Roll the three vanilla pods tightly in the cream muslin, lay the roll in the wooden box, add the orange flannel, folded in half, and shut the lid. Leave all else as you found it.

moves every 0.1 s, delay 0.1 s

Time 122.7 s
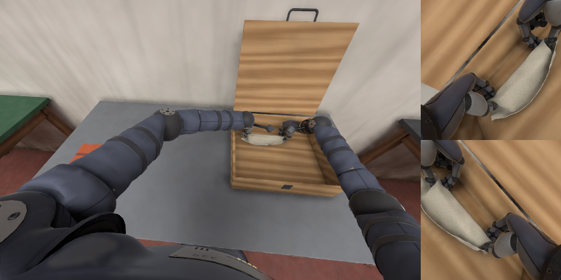C552 R598654377500600501480499598006t515533625i524557626m506549626r490540566l479539560e603599275 L550654381501600501462501408005t515465625i524442626m506447626r490460566l479461560e470580327 E515552

Ri500492499 L500502502i499508499m500506499
R500500501t500509498i499496499m500497498 L500499502t501488497i498506498m499504498
R500493501t501516496i498494498m499494497r500501499l500500499 L500492501t501480494i497508496m499506495r500500498l500500498
R501484500t501522493i497492496m499491495r500500497l501500497 L500483501t502476493i497509496m499508495r500500497l501500497
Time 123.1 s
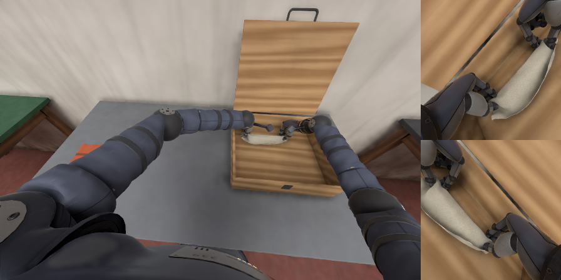C552 R598653377500600501480499598002t515533626i524553626m507548626r490540566l479539560e602599275 L550653381501600501462501408003t515465626i525445627m507450626r490460566l479461560e470579326 E515552

R500476500t500515495i498494497m499493496 L500475500t501484495i498507497m499506496
R500474500t500512496i499496498m499494496r500500497 L500474499i499506498m499506497r500500497l501499497
R500475500m497494497r500500497l501500497 L500476500t500487496r500500497
R500482500 L500482501l500500498
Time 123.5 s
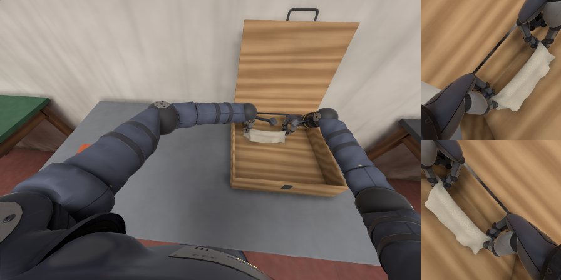C552 R598644377500600501480499598000t516536625i523552625m508549626r490540563l479539557e605596275 L550643382501600501462501408000t515462626i524446626m506448626r490460562l479460556e468575328 E515552

R500492500t500513497m498493497r500500497 L500492500t501486496r500500497l500500498
Rt500513496r500500497l500500498 Ll500500498
Ri499495498l500500498 Lr500499497l500499498
Rr500501498l500501498 Lt501485495l500499498
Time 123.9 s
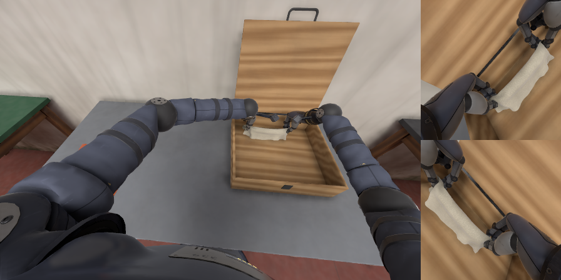C552 R598640377500600501480499598000t516537625i524552625m506549627r490540559l479539554e606595274 L550640382501600501462501408000t515462626i524446626m507448626r490460559l479460553e467573329 E515552

R500499500t500513495m500492496 Li498506498m499508496
Rt500514495r500501499l500501499 Lr500499499l500499499
Rr499501499l500501499 Lt501484495l500499499
Lr499499499
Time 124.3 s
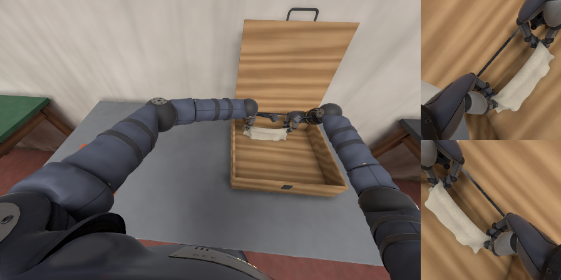C552 R598640377500600501480499598000t516537625i524552625m507549627r491541558l479540552e606595274 L550640382501600501462501408000t515462626i524446626m507448626r490459557l478459552e467573329 E515552

Rt500515495i498494498r499501499l500501499 Lr499499499
Rr500501499 Lt501483494i499507497
Rt500516495m499492495 Lr500499499
Rr500502499 Lm499509496
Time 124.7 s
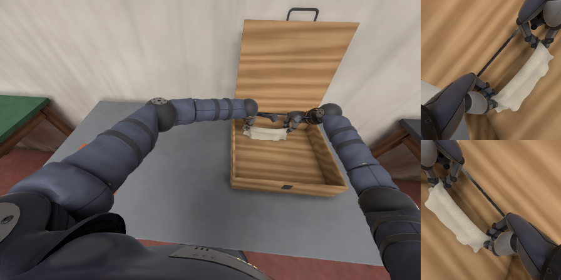C552 R598640377500600501480499598000t516537625i524552625m507549627r490542557l478541551e606595275 L550640382501600501462501408000t515462626i524446626m507448626r490458556l478458551e467573329 E515552

hold
Rt500516494m498491495 Lt501482494
Rt500517494i498493497
Li498507497
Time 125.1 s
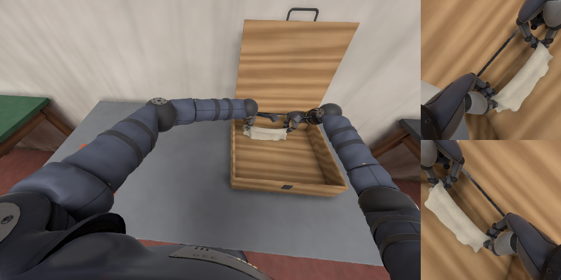C552 R598640377500600501480499598000t517537625i524552626m508549627r490543556l478541551e606595275 L550640382501600501462501408000t515462626i525446625m506448627r490457556l478458551e467573329 E515552

Lt501481493m499510495
Rm497490495
R502501501505500500500t500518494i498492497 L501500502504500500500t501480493i498508498
R506502505512500499500t500518493 L505501506512500499500e505500500
R510503508519500498500 L509503508519500498500i497509497
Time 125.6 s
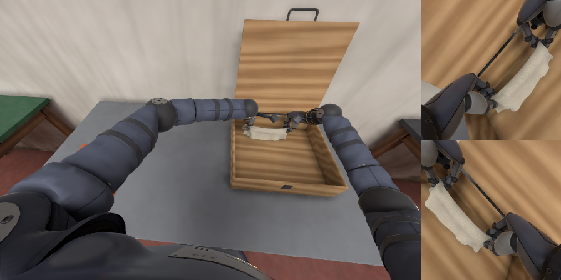C552 R598640378500600502480498598000t517538625i523552625m506549626r490543556l478541551e606596273 L550640382501600502462502408000t515462626i525446625m506448627r490457556l478458551e467573329 E515552

R511504510523500498500t500519493m500490495 L511504510523499498500t501479492
R510506509523500498500i498491496m500490494 L510506508523499498500t502478492i497509496m499511494
R508508506519500498500 L508508506519500498500t502477491
R505510502513500498500t500519493 L505510503513501498500
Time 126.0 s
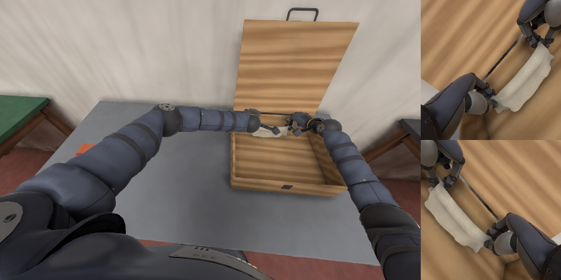C552 R603642383502594535479467592000t517539625i523552626m503546626r490543556l478541551e607603265 L554641387503594535463533413000t515462626i524447626m506448627r490457556l478458551e470577327 E515552

R502511497507500499500 L502511497507501499500
R499511492 L499511492
R498509489 L498510488
R499507487 L498508488e500502500
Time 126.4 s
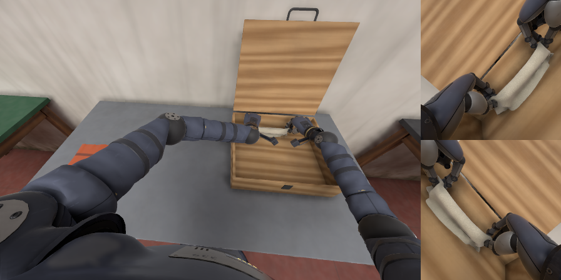C552 R604646382504589546479456587000t517539625i524553626m503545625r490543556l478541551e607607261 L556646387505589546463544418000t515462625i524446626m506448627r490457556l478458551e472583324 E515552

R499508487 L498507488
R499507487 L499506487
R498506487499500500500 L498507487499499500500
R498505488496500500500 L498506488496499501500
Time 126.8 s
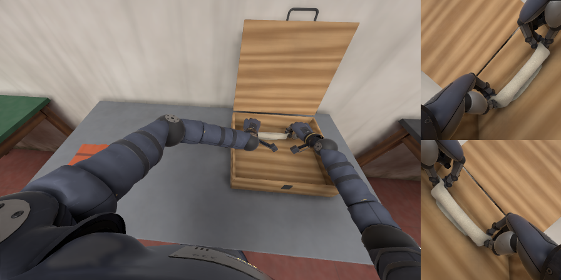C552 R603650377504589546479456587000t517540625i524553626m503545625r490543556l478541551e608609255 L555649381505589546463544418000t515462625i524446626m506448627r490457556l478458551e471584324 E515552

R499505489493500501500 L499505489493500501500
R500504491488500501500 L499503492489500501500
R500504496483500502500 L499503496483500502500
R500503500481500502500 L500503499481500502500t502479493
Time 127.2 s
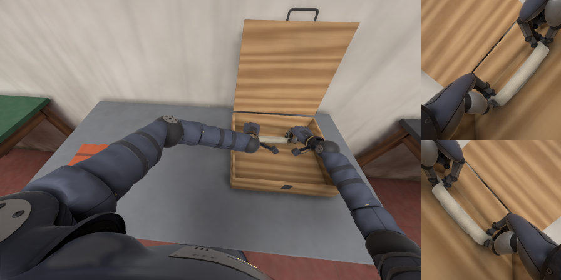C552 R603652372503592539479462590000t517540625i524553626m503545625r490543556l478541551e609609254 L555652377504592539463538415000t515462625i524446626m506448627r490457556l478458551e470584324 E515552

R499503501482500501500 L500504500482500502500t501485495i499506498m500508496
R500503500487500501500 L500503500487501501500t501488496i499505498m500506497r500500502l501500501e504493502
Lm500507497r500501503l501501502
R500503499 Lm499507497r500501503l501501503
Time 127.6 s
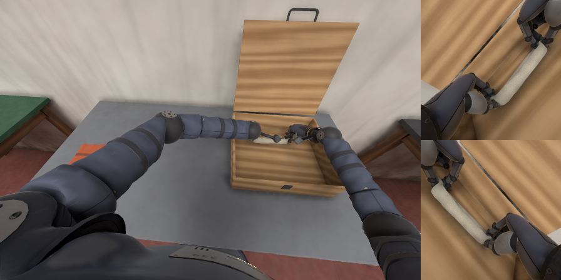C552 R603653371501599513480488597000t517540625i524553626m503545624r490543556l478541551e609604263 L555653375501599512462512408000t515462626i524446626m507448627r490457556l478458551e471581326 E515552

Lt500486496i499506498
Lt501485495m499508496
Lt501483495i499507498
Lt501482494m499509495l500500499
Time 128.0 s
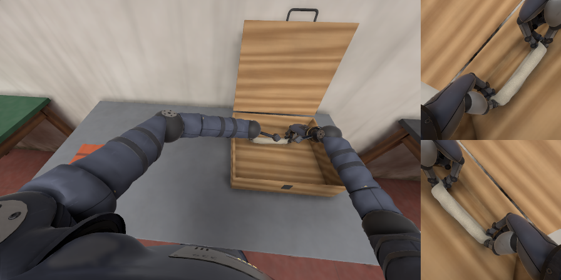C552 R603653371500599512480489597000t517540625i524553626m503545624r490543556l478541551e608604263 L555653375502599512462511408000t515462626i524446626m507448627r490458559l479459554e471581326 E515552

Lt501481493i498508497r500499499
Lt501480493m498510495
Lt501479492i497509496r500499498l500499499
Lt501478491m497511494l500499499
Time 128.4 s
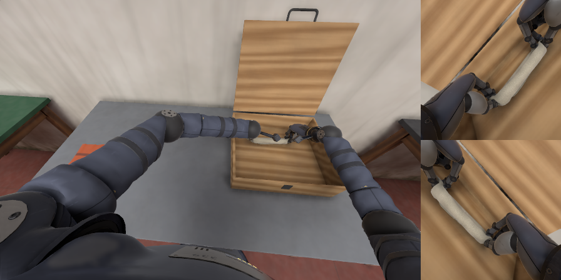C552 R603653371500599512480489597000t517540625i524553626m503545624r490543556l478541551e608604263 L555653375502599512462511408000t516462626i524446626m508448627r490458559l478459553e471581326 E515552

Lt501477491i498510496r500500498l500499499
Lm498512494l500500499
Lr500499499
hold
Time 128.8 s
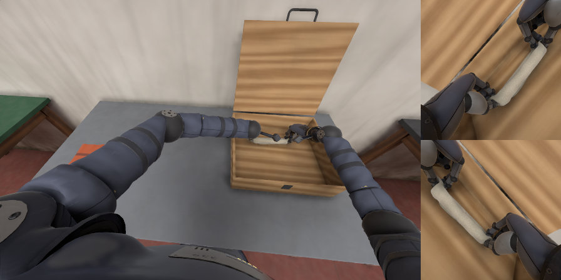C552 R603653371500599512480489597000t517540625i524553626m503545624r490543556l478541551e608604263 L555653375502599512462511408000t515462625i524446626m505448626r490458557l478458552e471581326 E515552

hold
hold
Lt501480493i497508497m501510495
Lt501481493m501509495
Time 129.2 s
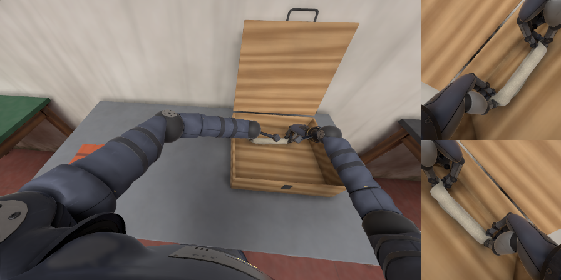C552 R603653371500599512480489597000t517540625i524553626m503545624r490543556l478541551e608604263 L555653375502599511462511408000t515462625i525446626m505448627r490457556l478459551e471581326 E515552

Lt501480493m500510495r500501500
Lt501479493i498509497
Lt501478492i498510496m499511494
Lr499500500
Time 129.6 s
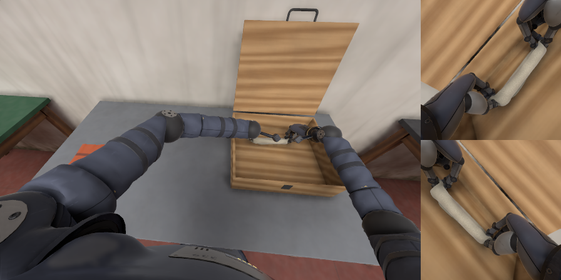C552 R603653371500599512480489597000t517540625i524553626m503545624r490543556l478541551e608604263 L555653375502599512462511408000t515462626i524446626m506448627r490457556l478459551e471581326 E515552

hold
hold
Lr500499499
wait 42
R500503500t500516494i498491497m502495497 L500501500t501479492i498509497m497510495
R500502500t499503498i500503500m503504500r500498502l500499501 L500500500t500493496i500497499m498498498r500502502l501500501
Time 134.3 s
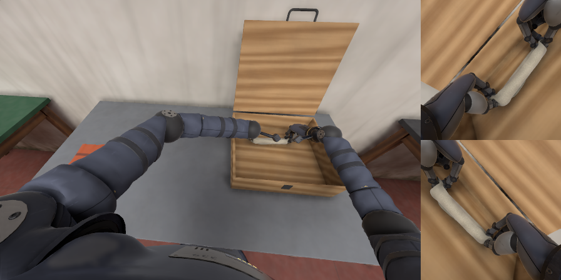C552 R603653371500599512480489597000t517540625i524553626m503545624r490543556l478541551e608604263 L555653375502599512462511408000t516462626i524446626m508448626r490457556l478459551e471581326 E515552

R500501500t498483500i500517501m502523502r500499504l501498506 L500499500t499515500i501483501m500480500r500501504l501502506
R500500500t497471500i501525500m502538502r500498509l501498505 L500499500t499529499i502470500m499470500r500502509l501502507
R500499500t497470500i500524500m501533500l500499504 L501497501t499531500i500475500m499474500
R500496500t499482499i498523497r500499505l500500502 L500495501t500518499i499485499m499485499r500501505l500501504
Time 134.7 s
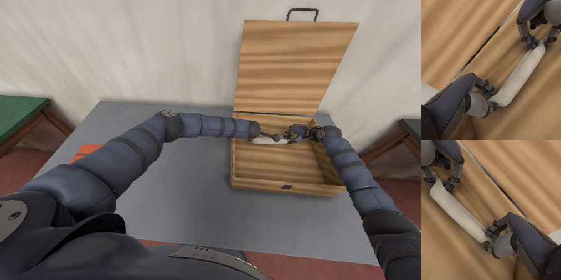C552 R603653371500599511480489597023t516527625i524566626m505565627r490542560l479539555e608604263 L555652375501599511462511408026t515472625i525431627m507432626r490458560l479460556e471580326 E515552

R500490500r500500502l500500502 L500490500t500506499l500500502
R500483500t500499500i499505499m500501500 L500484500r500501501
R500480499i501498501r500500501l500500502 L500480499
R499477499i501495501 L499477499r500500501
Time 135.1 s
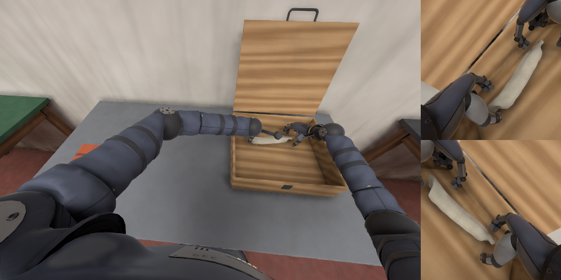C552 R603649370501599511480489597061t515510624i523588624m506584625r490541565l478539558e610603263 L555648375501599512462511408058t515490624i524417626m506417626r490460565l478461560e470578327 E515552

R499469497i501497501 L500470496e494482507
R499461493l501500501e514487496 L499461493e492477509
R497457487 L496457488e487477508
R493456481 L493456481e486476508
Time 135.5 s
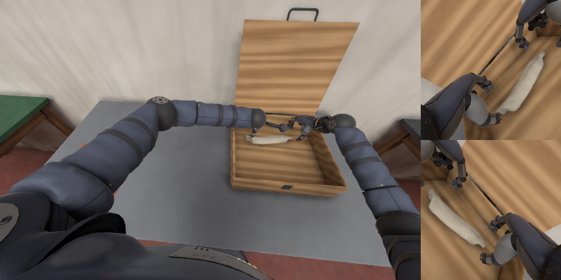C552 R603637369501599512480489597059t514510624i524584625m506584626r490541566l478539559e614599261 L555637374501599512462511408059t515490624i524416626m506417626r490460566l478461560e466571329 E515552

R487462475 L488462475
R484470472 L484470471
R486479476 L485479475
R490487482 L490487483
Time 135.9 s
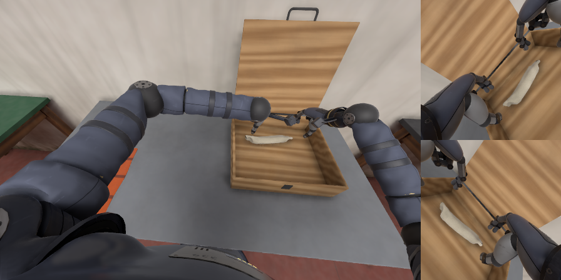C552 R598618359501599512480488597058t514510624i524583625m506584626r490541566l479539559e620595255 L550617363502599512462512408059t515490624i524416626m506417626r490460566l478461560e458562333 E515552

R495495491 L495495492
L499499498
hold
hold
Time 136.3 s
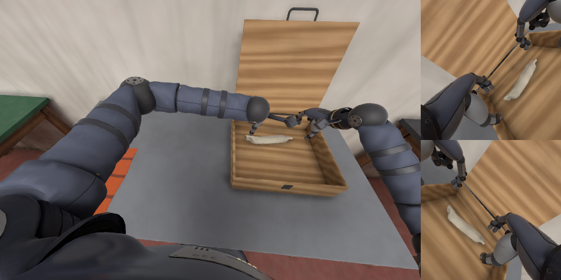C552 R595614354501599512480489597058t514510624i524583625m506584626r490541566l479539559e622595253 L547614358501599512462512408059t515490624i524416626m506417626r490460566l478461560e456560333 E515552

R486498500500501500500 L490503503499502500500
R471496500499503500500 L479507507499505500500
R457494501499505500500 L467512512499508500500e463500500
R447493501499506500500 L459514515499511501500
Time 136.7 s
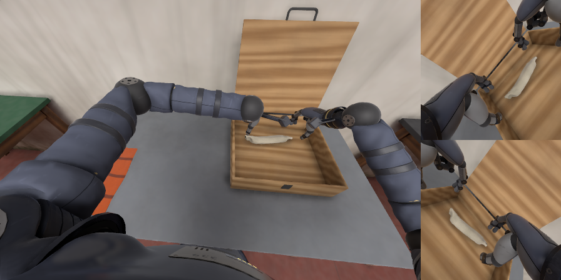C552 R589614354501599511482489598058t514510624i524583625m506584626r490541566l479539559e620596255 L542615360501599511459510409059t515490624i524416626m506417626r490460566l478461560e450561334 E515552

R444493500499506500500 L455515516498512501500
R445493500499506500500 L456515515498511500500
R446493500499506501500 L457515515499511500500e458498490
R445494500499506501500 L456515516499512501500
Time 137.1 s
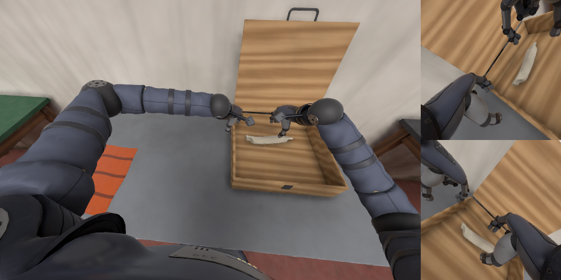C552 R566611354501600509491491599058t514510624i524583625m506584626r490541566l479539559e610600266 L524622366502600508444508418059t515490624i524416626m506417626r490460566l478461560e430562331 E515552

R444497500499506500500 L456514517498512501500
R444501500499507500500 L456515516498511501500
R446506499499507500500e462502522 L456515516499511501500
R447513497498507501500e468496521 L456515516499512501500
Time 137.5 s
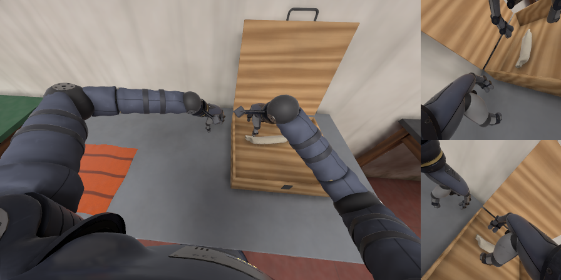C552 R541610354501600508501492600058t514510624i524583625m506584626r490541566l479539559e593602278 L504629373502600506430505429059t515490624i524416626m506417626r490460566l478461560e414560325 E515552

R450521496498509501500e467499516 L457515516498512500500
R454528496498511501500e461507509 L457514516498511500500
R459535495498513501500 L456514516499511501500
R463540494498513501500 L456515515499512501500
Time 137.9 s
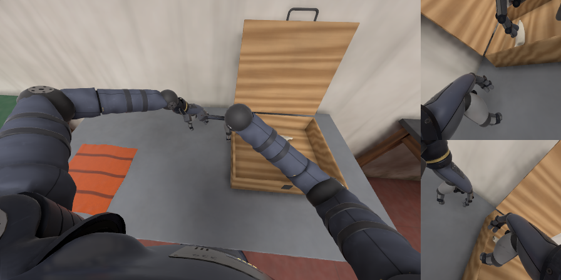C552 R518619352501600505516495599058t514510624i524583625m506584626r490541566l479539559e577603285 L485636380502600503419504442059t515490624i524416626m506417626r490460566l478461560e405560320 E515552

R469543493498513501500e473505500 L458515515499512501500
R475543493499512501500e484495506 L462514514499511501500
R484536495499509500500e490494506 L471510511499509501500
R491525497499506500500e493496504 L481507507499506501500
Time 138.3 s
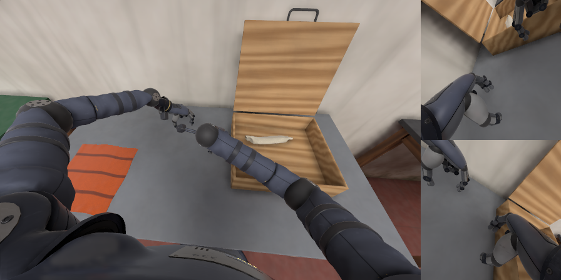C552 R504638349501600502535498594058t514510624i524583625m506584626r490541566l479539559e565605285 L466642387501600501410502457059t515490624i524416626m506417626r490460566l478461560e402567317 E515552

R495512498e497498502 L491503503
L498501500500501500500
R500500499500500501500
hold
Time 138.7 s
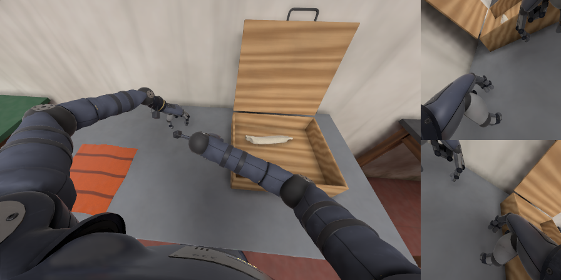C552 R501644348501600501540499592058t514510624i524583625m506584626r490541566l479539559e562604287 L460644389501600500408501462059t515490624i524416626m506417626r490460566l478461560e402569317 E515552

B499500501
B495500508
B487500520
L498498498 B477499535
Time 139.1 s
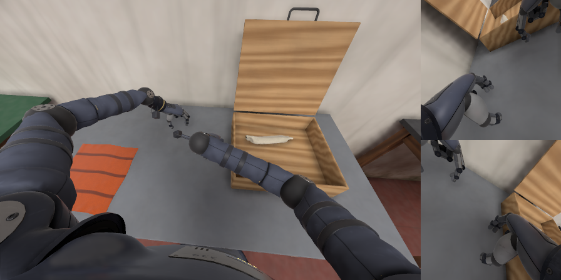C552 R501645348500600501540499592058t514510624i524583625m506584626r490541566l479539559e562604286 L460644388501600500408501462059t515490624i524416626m506417626r490460566l478461560e402569316 E515552

R497497497 L496497497 B469499549
B462498559
L499499498 B457497567
L500500498 B454497571
